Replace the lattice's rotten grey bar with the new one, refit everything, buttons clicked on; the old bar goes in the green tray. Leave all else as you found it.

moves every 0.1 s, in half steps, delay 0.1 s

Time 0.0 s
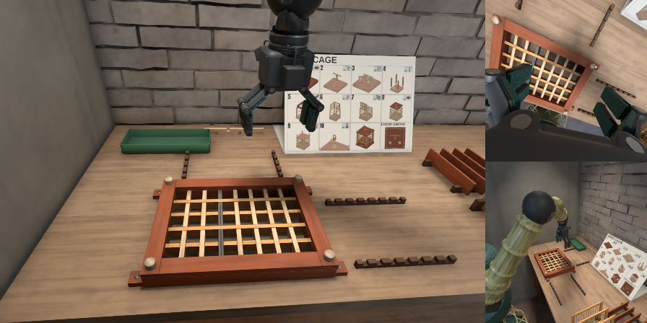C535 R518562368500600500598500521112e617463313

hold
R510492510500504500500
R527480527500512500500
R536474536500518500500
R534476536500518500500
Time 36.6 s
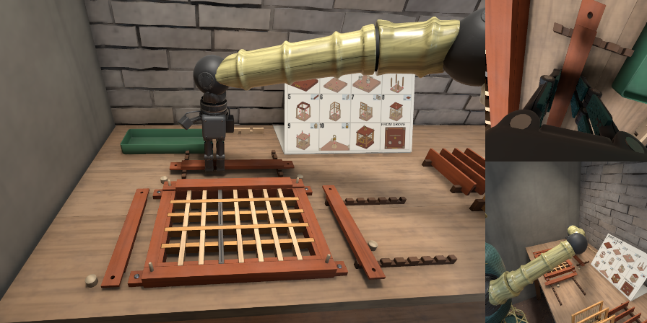C535 R484605401500600500492500600029e594520361

R500502500500500500514
hold
hold
hold
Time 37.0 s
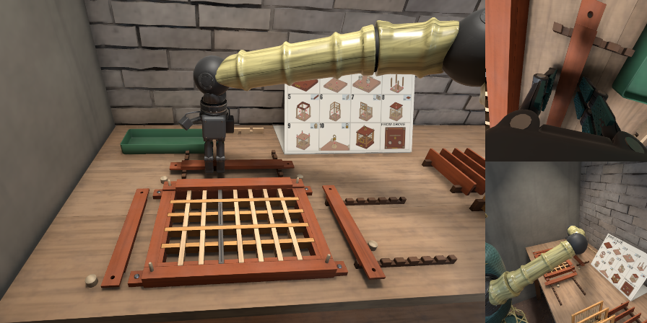C535 R484605401500600500492500600044e594520361

hold
hold
R500482500
R500464496
R501454482
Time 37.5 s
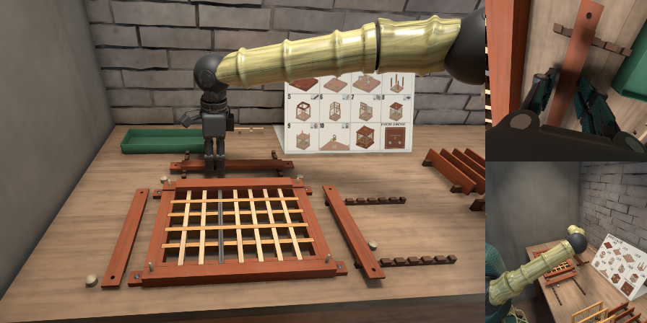C535 R484602401500600500492500600044e595518360

R502456464e513474489
R503470440e519476489
R506490420e521474487
R506500416e519476487
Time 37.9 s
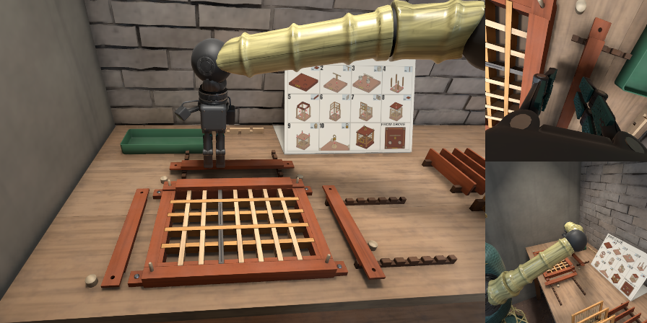C535 R484595391500600500492500600044e597513358

R505502426e514482491
R504516448
R501528470
R501530488
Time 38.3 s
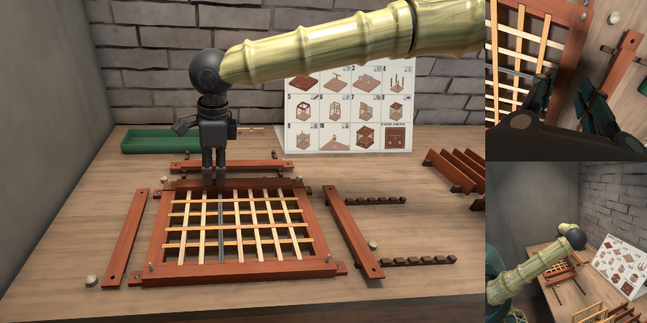C535 R486599376500600500492500600044e600509356

R500522496
hold
R498502500
R498500500500500500460
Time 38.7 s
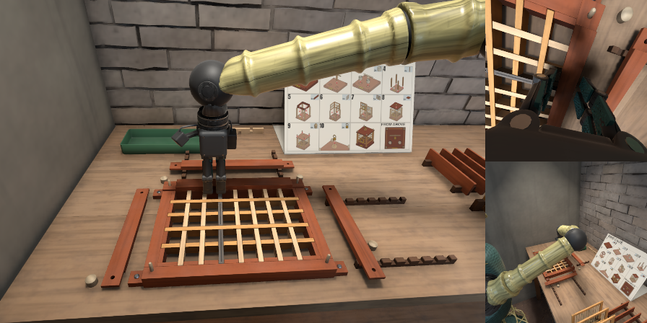C535 R486602376500600500492500600044e600510357

R500500500500500500460
R500500500500500500460
R500500500500500500470
hold
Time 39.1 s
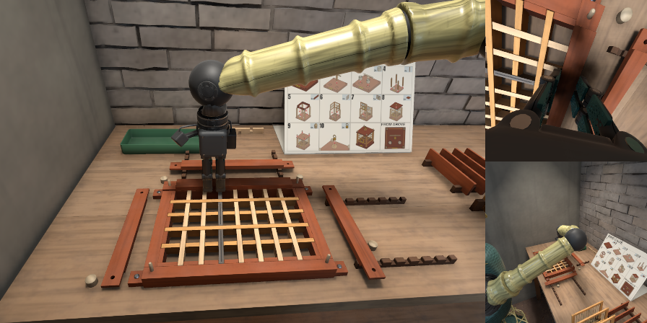C535 R486602376500600500492500600029e600510357

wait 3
R500488500
R500474500e504494496
R500468498e504492496
R500468502e502490494
R499470516e500492496
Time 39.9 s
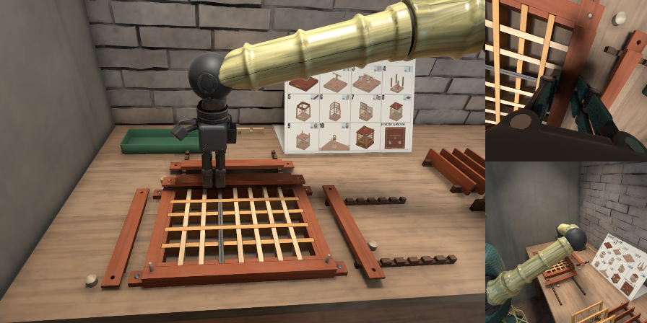C535 R486597376500600500492500600029e601508356

R497472532e496498500
R494484556e488510505
R493498578e481522511
R492508586e477528515
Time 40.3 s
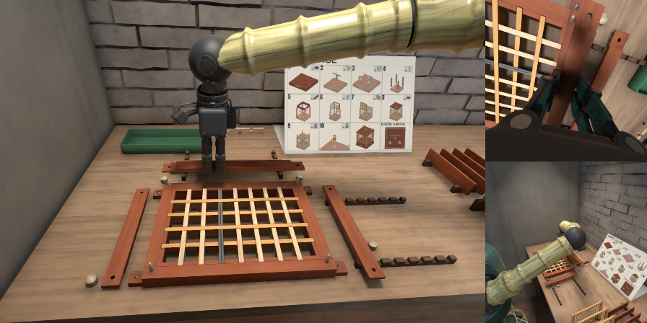C535 R485592385500600500492500600029e599511357

R494516582e475528515
R498532556e481528513
R497546528e489526512
R498540510e494518508
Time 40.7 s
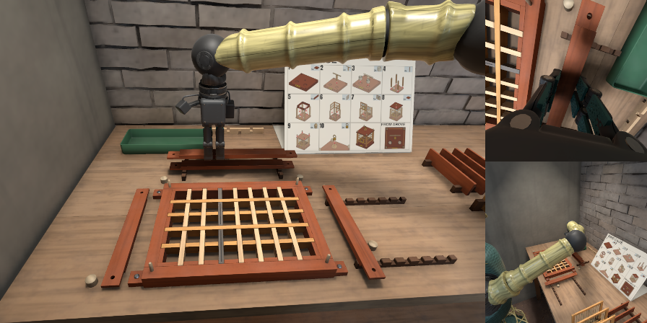C535 R484596400500600499492501600029e595516359

R500524502e498510504
Re500504502
hold
R500502500
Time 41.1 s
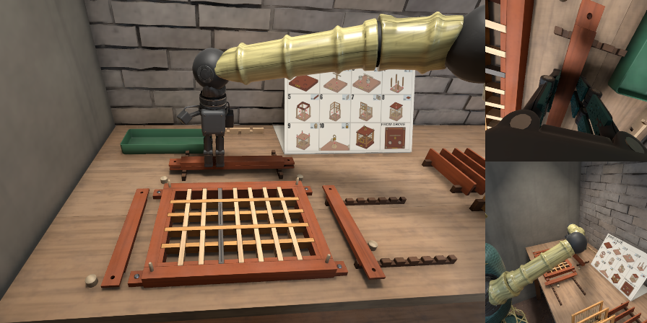C535 R484602401500600500492500600029e594518360

hold
R500504500500500500514
hold
hold
hold
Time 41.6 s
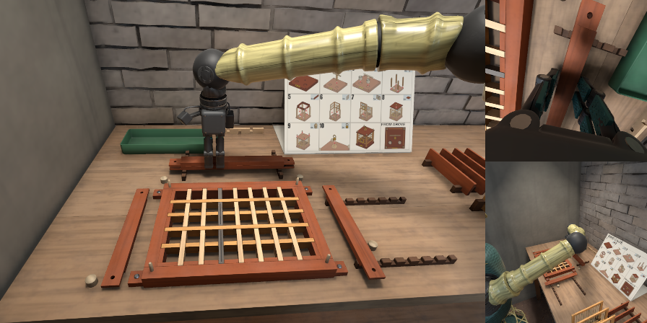C535 R484602401500600500492500600044e594518360

hold
hold
R500482500
R500466496500500498478
R505464482502500494500
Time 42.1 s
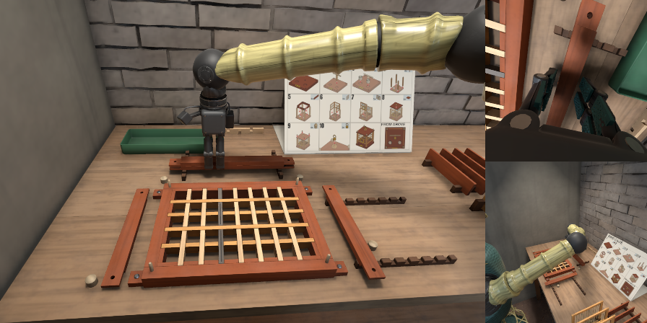C535 R484600401500600500492500600044e594516360

R511472466502500490500e501474488
R523482439501500482500e497466484
R530494415501500474500e487456477
R532498401501500470500e479452473
